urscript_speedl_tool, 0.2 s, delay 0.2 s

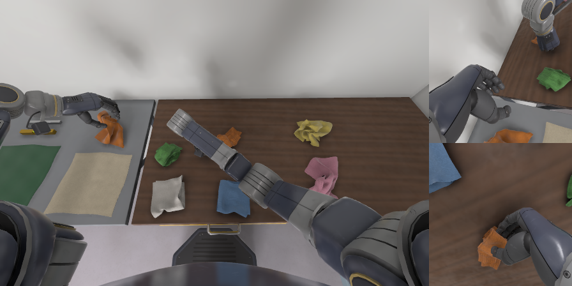R 17 631 388, 80 48 36, -44 88 -19, 25, tips 15 26 124, 21 66 125, 4 66 125, -13 64 121, -28 67 110. L -362 471 392, 19 97 15, -75 24 -61, 36, tips 15 -21 124, 21 -72 125, 4 -72 125, -12 -72 122, -28 -74 109. Base. Head 0 57. Camera 1471, 0 84 54, 100 0 0

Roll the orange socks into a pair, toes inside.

speedl(in_tool([0.000, -0.003, -0.002, -0.04, 0.01, -0.03]), a=5) # right
rq_move(195) # right
set_thumb([0.000, 0.000, 0.000]) # right
set_index([0.000, 0.000, 0.000]) # right
set_middle([0.000, 0.000, 0.000]) # right
set_ring([0.000, 0.000, 0.000]) # right
set_little([0.000, 0.000, 0.000]) # right
speedl(in_tool([0.000, 0.000, 0.000, 0.00, 0.00, 0.00]), a=5) # left
rq_move(161) # left
set_thumb([0.000, 0.000, 0.000]) # left
set_index([0.000, 0.000, 0.000]) # left
set_middle([0.000, 0.000, 0.000]) # left
set_ring([0.000, 0.000, 0.000]) # left
set_little([0.000, 0.000, 0.000]) # left
set_base([0.000, 0.000, 0.00])
set_head([0.00, 0.00])
